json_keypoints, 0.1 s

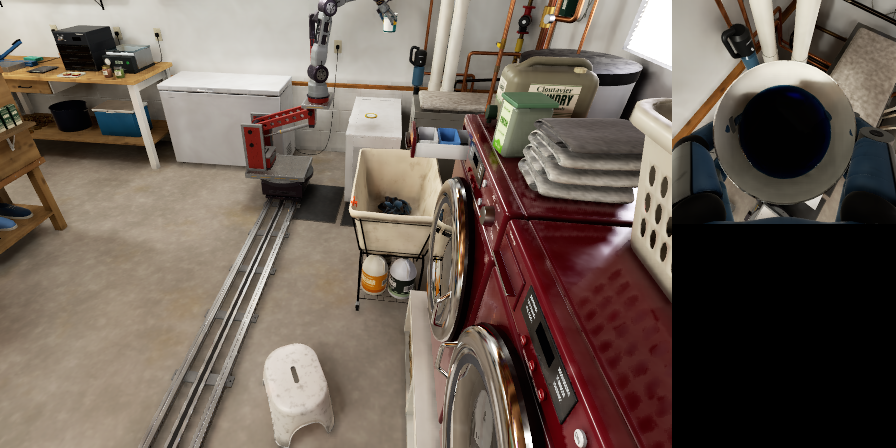R 789 337 1364, 50 34 -80, 56 -83 0, 88, tips 19 -52 147, 18 52 147, -18 51 147, -18 -50 146. Base. Camera 789 -2907 1785, -10 81 -58, 99 13 1
{"arm": {"points": [728.9, 297.0, 1459.7, 758.4, 382.1, 1363.8, 819.0, 292.5, 1363.8], "thumb": [18.7, -51.7, 146.6], "index": [18.4, 52.5, 146.7], "middle": [-18.4, 50.5, 146.7], "ring": [-18.4, -50.5, 146.3]}, "base": [0.0, 0.0, 0.000]}

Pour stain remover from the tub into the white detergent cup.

{"arm": {"points": [727.9, 296.0, 1461.6, 761.8, 374.9, 1365.8, 813.8, 297.9, 1365.8], "thumb": [18.5, -19.1, 143.1], "index": [18.4, -1.0, 133.8], "middle": [-18.4, -1.8, 133.6], "ring": [-18.4, 1.6, 133.2]}, "base": [0.0, -10.0, -0.003]}
